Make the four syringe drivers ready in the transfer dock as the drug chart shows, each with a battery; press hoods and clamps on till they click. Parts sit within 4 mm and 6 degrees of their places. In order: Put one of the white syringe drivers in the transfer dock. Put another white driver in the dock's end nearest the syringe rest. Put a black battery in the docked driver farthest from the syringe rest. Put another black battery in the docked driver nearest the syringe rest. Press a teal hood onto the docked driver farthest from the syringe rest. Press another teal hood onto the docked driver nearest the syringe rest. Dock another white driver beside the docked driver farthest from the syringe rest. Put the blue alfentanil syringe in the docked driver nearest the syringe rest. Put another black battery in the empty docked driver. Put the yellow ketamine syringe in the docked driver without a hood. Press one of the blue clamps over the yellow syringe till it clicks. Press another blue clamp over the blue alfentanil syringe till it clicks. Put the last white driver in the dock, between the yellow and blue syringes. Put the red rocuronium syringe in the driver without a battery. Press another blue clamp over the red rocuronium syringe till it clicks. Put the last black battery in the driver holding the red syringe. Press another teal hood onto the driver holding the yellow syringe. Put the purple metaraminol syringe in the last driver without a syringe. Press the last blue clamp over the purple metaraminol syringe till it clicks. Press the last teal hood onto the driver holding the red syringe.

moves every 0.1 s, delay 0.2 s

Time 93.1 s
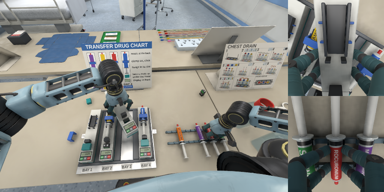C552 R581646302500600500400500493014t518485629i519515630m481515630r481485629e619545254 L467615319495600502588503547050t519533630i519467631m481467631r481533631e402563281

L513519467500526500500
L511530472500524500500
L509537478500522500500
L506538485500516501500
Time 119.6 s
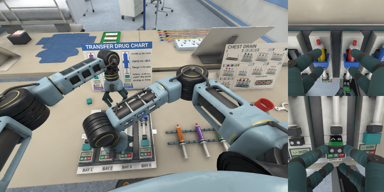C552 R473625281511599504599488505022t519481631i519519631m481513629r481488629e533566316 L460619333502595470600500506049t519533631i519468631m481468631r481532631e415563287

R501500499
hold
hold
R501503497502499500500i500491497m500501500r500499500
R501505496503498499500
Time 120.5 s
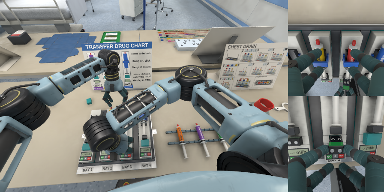C552 R473626280512599507599487507022t519481631i519519631m481513629r481488629e532566315 L460619333502595470600500506049t519533631i519468631m481468631r481532631e415563287

R499503497i500487496
R498502496
R498502496i500488496
R499502497i500489496m500501500r500499500
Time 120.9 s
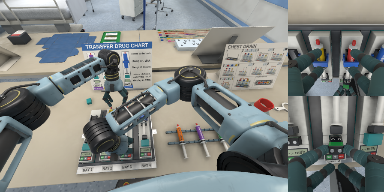C552 R473627279512599507599487507021t519481631i519519631m481510628r481490628e531566315 L460619333502595470600500506049t519533631i519468631m481468631r481532631e415563287

R501503500498500501500t500506499i500490497m500502501r500498501
R502503502497500502500i500491497
R502503502497500502500m500502501r500498501
Rt500505498i500492498m500502501r500498501
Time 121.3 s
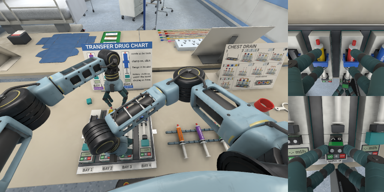C552 R473628279511599506599488508022t519481632i519519631m481511629r481489629e531567315 L460619334502595470600500506049t519533631i519468631m481468631r481532631e415563287

Rt500504498i500493498m500503501r500496501
Rt500503499i500494499m500504501r500496501
Ri500495499r500496501
Rt500506498i500491497m500499499r500501499
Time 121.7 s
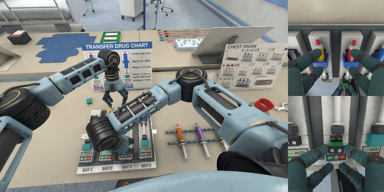C552 R473629280510599504599489508022t519481631i519519631m481514630r481486629e533567315 L460619333502595470600500506049t519533631i519468631m481468631r481532631e415563287

R501500500499500501500t500508498i500487496m500494498r500506498
R502502502496500502500m500494498
R503505503493500504500i500486495m500495498
R504508505490500506500i500488496m500498500
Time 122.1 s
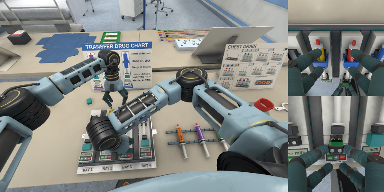C552 R473629280510599503599490508022t519481631i519519631m481511628r481489628e534568315 L460619334502595470600500506049t519533631i519468631m481468631r481532631e415563287

R504510505489500507500t500506498i500490497m500502501r500498501
R504511504490500506500t500505499i500492498m500504502r500496502
R503512503492500505500t500504499i500494498m500506502r500494502
R502510502495500503500t500503499
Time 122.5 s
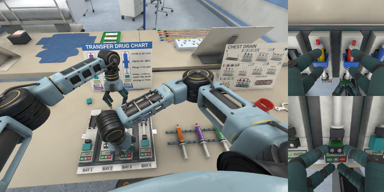C552 R474632281504600493600497509022t519481631i519519632m481511629r481489628e541571316 L460619333502595470600500506049t519533631i519468631m481468631r481532631e415563287

R501509501497500502500i500495498m500505501r500496501
Rr500497501
Rt500505499i500493498m500499500r500501500
Rt500507498i500489497m500495499r500505499
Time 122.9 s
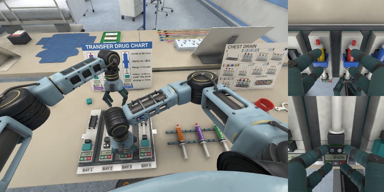C552 R474635282501599488600500509023t519481631i519519631m481516630r481484630e544573316 L460619333502595470600500506049t519533631i519468631m481468631r481532631e415563287

Rt500508497i500487495m500492497r500507497
Ri500487496m500494498r500506498
Rt500506498i500489497m500499499r500501499
Rt500504499i500493498
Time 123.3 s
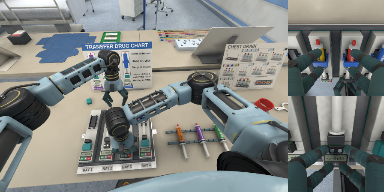C552 R474635282501599488600500509021t519482631i519519631m481510628r481490628e544573316 L460619334502595470600500506049t519533631i519468631m481468631r481532631e415563287

Rt500501500i500498500
R500500499500499500500t500499500i500501500m500502500r500498500
Rt500497500i500503500m500503501r500496501
R500498499500500500500t500495500i500506500m500505501r500494501
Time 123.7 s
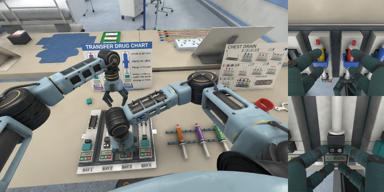C552 R474635282501599488600500509023t519480631i519519631m481512628r481489628e544573316 L460619334502595470600500506049t519533631i519468631m481468631r481532631e415563287

R501491499t500494500i500507500m500509502r500491502
R501481499t500496500m500510502r500491502
R501469499t500499500i500501500r500492502
R500461499m500505501
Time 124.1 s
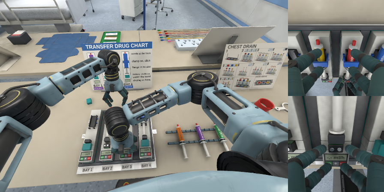C552 R474633282501599488600500509035t519475631i519526631m481519630r481481630e544572316 L460619333502595470600500506049t519533631i519468631m481468631r481532631e415563287

R500462499
R500468499m500502500r500498500
R500479499
R500489499m500501500
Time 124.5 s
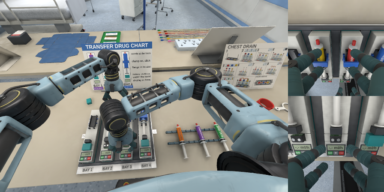C552 R474621282501599488600500509034t519475631i519525631m481524631r481476631e544567317 L460619333502595470600500506049t519533631i519468631m481468631r481532631e415563287

hold
hold
hold
B500501499
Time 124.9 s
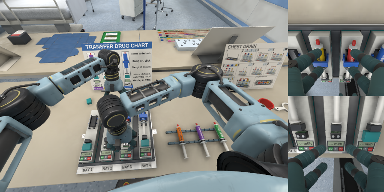C552 R474619282501599488600500509034t519475631i519525631m481524631r481476631e544566318 L460619333502595470600500506049t519533631i519468631m481468631r481532631e415563287

B500506492
B499517480
B498530464
B498542450
B499551438
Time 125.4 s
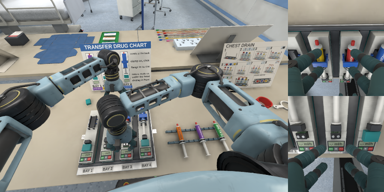C553 R474619281501599488600501509034t519475631i519525631m481524631r481476631e542566316 L459619333501595470600501506049t519533631i519468631m481468631r481532631e413563287

B500558430
B500562425
B499563423
B499562424
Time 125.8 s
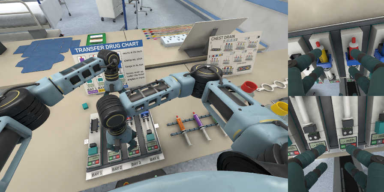C552 R474619282501599488600500509034t519475631i519525631m481524631r481476631e544566318 L460619334502595470600500506049t519533631i519468631m481468631r481532631e415563287

B499558430
B500551439
B499541450
B499529463
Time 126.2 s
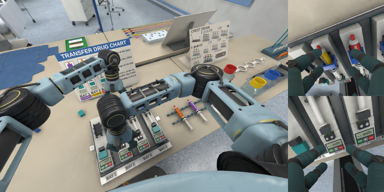C552 R474619282501599488600500509034t519475631i519525631m481524631r481476631e544566317 L460619334502595470600500506049t519533631i519468631m481468631r481532631e415563288

B499517478
hold
hold
hold
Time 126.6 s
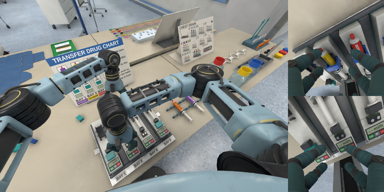C552 R475619282501599488600500509034t519475631i519525631m481524631r481476631e545566318 L460619334502595470600500506049t519533631i519468631m481468631r481532631e416563287

hold
hold
R507501505500501500500 L491501497t500499500i500501500m500501500r500499500
R517502512500503500500 L482504495501502500500m500500501
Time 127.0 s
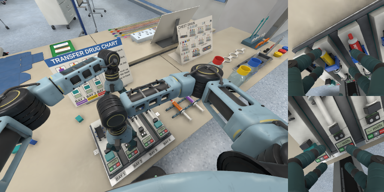C552 R474619282501599488600500509034t519475631i519525631m481524631r481476631e544566318 L460619333502595470600500506049t519533631i519468631m481468631r481532631e415563287

R529503521501508500500 L468508493501506500500
R537504528501514500500 L456511490502511500500
R539505530501520500500 L445513488503517500500
R538505528501523499500 L438514486504521500500
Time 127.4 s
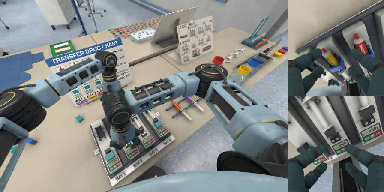C552 R479620286500599488600500504034t519475631i519525631m481524631r481476631e553566318 L454621332501596471600500503048t519532631i519468631m481468632r481531631e409564284

R535504525501525499500 L435515486505523499500m500500499
R532504523501526499500 L433515485505524499500
R530503523502526499500 L433516485504524499500
R530504522502526499500 L433516485504524499500
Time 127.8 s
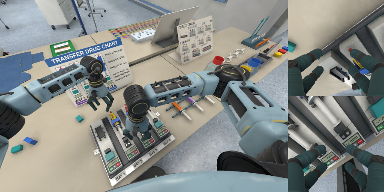C552 R490621295497599489598500481034t519475631i519525631m481524631r481476631e568566316 L435625329496597476598500482047t519532631i519468631m481468631r481531631e395564276

R530503522501526499500 L433516485504524499500
R530504522501527499500 L433516485504523498500
R530503522501527499500 L439519486504521498500
R530504522501527499500 L447522488503518498500
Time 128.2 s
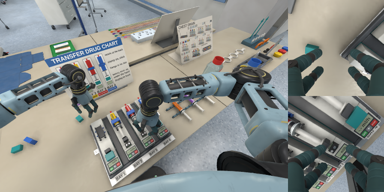C552 R501623303495599491587500451034t519475631i519525631m481524631r481476631e580565312 L412631324492598483589500455047t519532631i519468631m481468631r481531631e384564265

R530504522501526499500 L462524492502513499500
R530504522501526499500 L477523495
R530503522501526498500 L489517497501504500500
R531503523501526498500 L496510498
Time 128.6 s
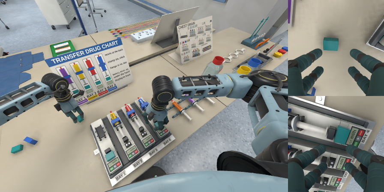C552 R508624309494600494572500431034t519475631i519525631m481524631r481476631e589564307 L399637322491599487581499442047t519532631i519468631m481468631r481531631e379565258

R530503523501527498500
R530504523501527498500
R530504522501527499500
R530504522501526499500
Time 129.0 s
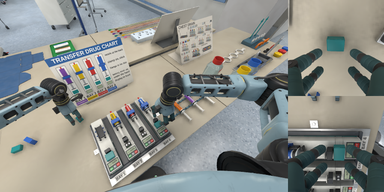C552 R517625316494600496550500414034t519475631i519525631m481524631r481476631e596563302 L397641321491599488580500440047t519532631i519468631m481468631r481531631e379566258

R530503522501526499500
R530503522501526498500
R529503522501527498500
R529503522501527498500
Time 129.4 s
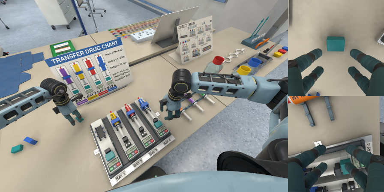C552 R527626325494600499521500402034t519475631i519525631m481524631r481476631e601562297 L397641321491599488580500440047t519532631i519468631m481468631r481531631e379566258

R530503522500527498500e509493491
R530503522500526498500
R530503522500526498500
R529503523500526499500
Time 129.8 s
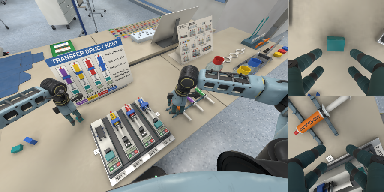C552 R537627332496600500493500400034t519475631i519525631m481524631r481476631e604560294 L397641321491599488580500440047t519532631i519468631m481468631r481531631e379566258

R529504522500527499500
R529504522500527499500
R529503522500527498500
R530503522500526498500
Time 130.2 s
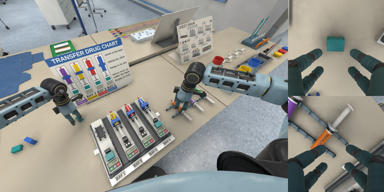C552 R544629338497600500469499405034t519475631i519525631m481524631r481476631e606559292 L397641321491599488580500440047t519532631i519468631m481468631r481531631e379566258

R530503523500526498500
R530503523500526499500
R531503523500526499500
R532504524500526499500
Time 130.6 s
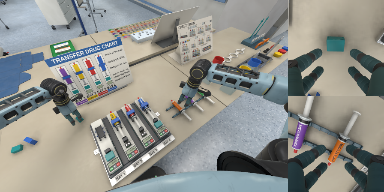C552 R553630345499600500444500417034t519475631i519525631m481524631r481476631e606559291 L397641321491599488580500440047t519532631i519468631m481468631r481531631e379566258

R535507527500524499500
R536512528500522499500
R530518523500516499500
R520521515
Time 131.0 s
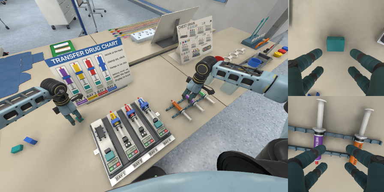C552 R563631353499600500424499436034t519475631i519525631m481524631r481476631e606560292 L397641321491599488580500440047t519532631i519468631m481468631r481531631e379566258

R510517507
R504510502501502499500
hold
hold
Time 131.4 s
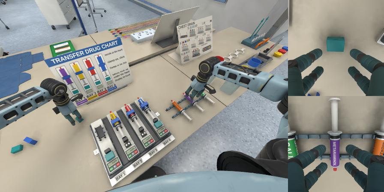C552 R570637358500600499417500444034t519475631i519525631m481524631r481476631e604562293 L397641321491599488580500440047t519532631i519468631m481468631r481531631e379566257

hold
hold
R499508499500499500500 L500507500500501500500
R499517499 L500515500
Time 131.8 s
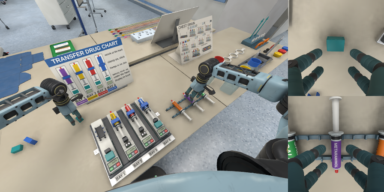C552 R570638358500600500416500445034t519475631i519525631m481524631r481476631e604562293 L397641321491599488580500440047t519532631i519468631m481468631r481531631e379566257

R499523499 L500521500
R499524499 L500521500500501500500
R500517499 L499515500
hold
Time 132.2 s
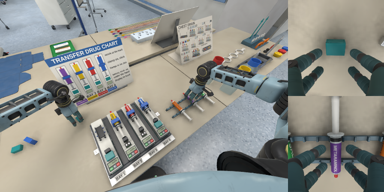C552 R570645359500600500417500444034t519475631i519525631m481524631r481476631e603564294 L397646322491599487579500439047t519532631i519468631m481468631r481531631e380568258

hold
hold
hold
Rt500506500i500493500m500495500r500506500 Lt500494500i500506500m500506500r500494500
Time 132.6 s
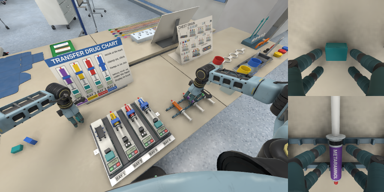C552 R570646359500600500417500444034t519475631i519525631m481524631r481476631e603565294 L397648322491599488579500439047t519532631i519468631m481468631r481531631e381569259

Rt500505499i500495499m500496499r500504499 L500500499t500488500i500512500m500512500r500488500
Rt500512496i500481494m500482494r500518494
Rt500505500i500494500m500496500r500504500 Lt500492498i500512497m500511498r500488497
Rm500498501r500502501 Lt500484494i500526490m500523491r500476490
Rt500505499i500490497m500491498r500509498 L500500499500501500500t500475488i500539479m500534482r500466481
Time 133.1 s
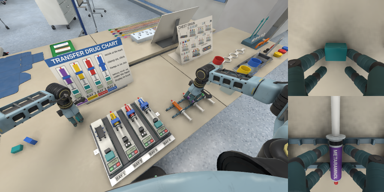C552 R570646358500600500417500444018t519483629i519517630m481517629r481483629e603565294 L397648322491599488579500439032t519524632i519475632m481478631r481521631e381569259

Rt500516492i500474486m500474487r500526487 L500499499t500477490i500536482m500526486r500474486
Rt500525485i500462474m500463475r500538475 L501497499500500500500t500477491m500515492r500485493
Rm500464476 L501489499t500479493i500534485m500512494r500488495
Rt500523488r500536477 L502479498500498500500t500480493i500532486m500511495r500490495
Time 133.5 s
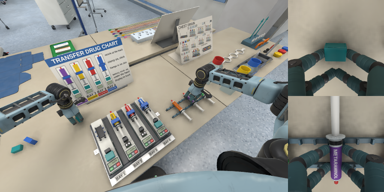C552 R570646359500600500417500444015t519484630i519515630m481516630r481484630e603565294 L397648322491599488579500438029t519522630i519476631m481494625r481505624e381569259

Rr500535477 L508466496500495500500t500482494i500530488m500510496r500491496
L516458492500491500500t500483495i500528489m500508497r500493497
L528458486500486501500t500484495i500526490m500506497r500495498
L538466480499481500500t500485496i500525491m500505498r500496498
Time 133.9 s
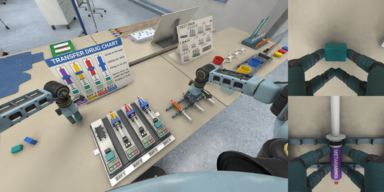C552 R570646359500600500417500444014t519485629i519515630m481515630r481485629e603565294 L399640321491599488581500441030t519522630i519476631m481493626r481505626e379566258

L547475476499477500500t500486496i500523492m500503499r500497499
L553483473499475500500t500487496i500522493m500502499r500499499
L556488472499474500500t500488496i500520493m500501499
L557490471500474500500t500488497i500519494m500500499r500501500
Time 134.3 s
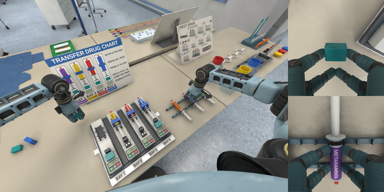C552 R570646359500600500417500444014t519485629i519515630m481515630r481485629e603565294 L409631316493599486590500457030t519522631i519476631m481493627r481506626e378564257

L557491471500474500500t500489497
L557491471500474500500m500501500e508504511
Re498497503 L557491471499474499500t500488497i500520494r500499500e509503513
L557491471499474499500
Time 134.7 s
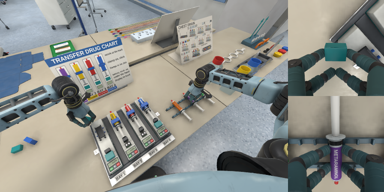C552 R570646359500600500417500444014t519485629i519515630m481515630r481485629e603565294 L429628307497599485599501486031t519523631i519476631m481492626r481507626e379565258

L557491471499473499500
L557491470500473499500
L557491471500474499500
L556491471500474500500t500490497i500518494m500499500r500501500
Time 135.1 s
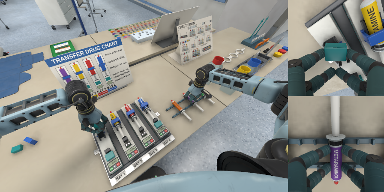C552 R569646359500600500417500444014t519485629i519515630m481515630r481485629e603564295 L444626299501599485599501511031t519523631i519476631m481492627r481507627e383567263

L557491471499474500500i500517495
L557491470499474500500i500516495m500498501r500502501
L555496471500478499500
L551502473500482499500i500517494
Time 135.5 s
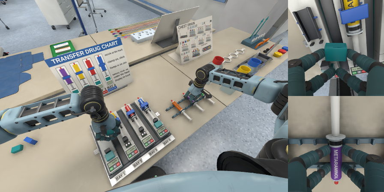C552 R569646359500600500417500444014t519485629i519515630m481515630r481485629e602564295 L462623291504599486593501537031t519523631i519476631m481492627r481508627e390570270

L537511480500488499500m500500499r500499500
Rt500522489i500463475m500464476 L523517487
L510516494
Lt500489497i500518494m500501500r500499499
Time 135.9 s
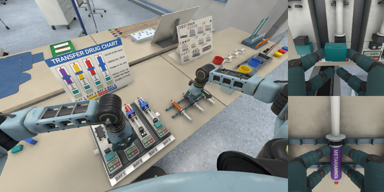C552 R569646359500600500417500444014t519485629i519515630m481515630r481485629e602564295 L477624284507599487584501554031t519523631i519476631m481491627r481508627e398574276

Li500519494m500502500r500499499
hold
hold
hold
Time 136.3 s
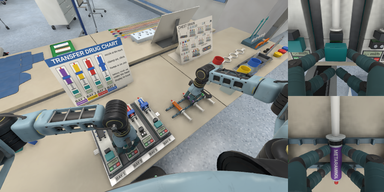C552 R569646359500600500417500444014t519485629i519515630m481515630r481485629e602564295 L478627283508599486584501555031t519523631i519476631m481492627r481507627e399575275

hold
Li500518494m500499500r500501500
hold
L498500499
hold
Li500519494m500501500r500499500
Lt500488497i500520494r500498500
L500499499m500502499r500498499
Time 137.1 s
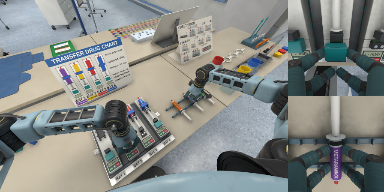C552 R569646359500600500417500444014t519485629i519515630m481515630r481485629e602564295 L478627283508599486584501555031t519523631i519476631m481492627r481507627e399575275

Rt500521490
Lt500489497i500518494m500500499r500501500
L501501500500499500500t500490497m500499500
L501504500i500517495m500498501r500502501
L501509499m500499501r500501501
L501512499t500489497i500519494m500501500r500499500
L500514499
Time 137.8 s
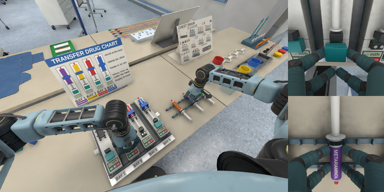C552 R569646359500600500417500445014t519485629i519515630m481515630r481485629e602564295 L478628283508599486583501556031t519523631i519476631m481491627r481508627e399576275

L500514499
L499514499i500518494m500499500
L499512499t500490497i500517494r500501500
L499509499
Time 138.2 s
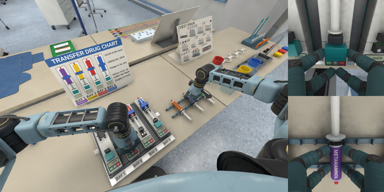C552 R569646359500600500417500445014t519485629i519515630m481515630r481485629e602564295 L479632283508599486583501556031t519523631i519476631m481492627r481507627e400577275

L500506499i500516495
Li500518495
L499502499t500489497i500520494m500503499r500497499
L499498499t500488496i500522492m500505498r500495498
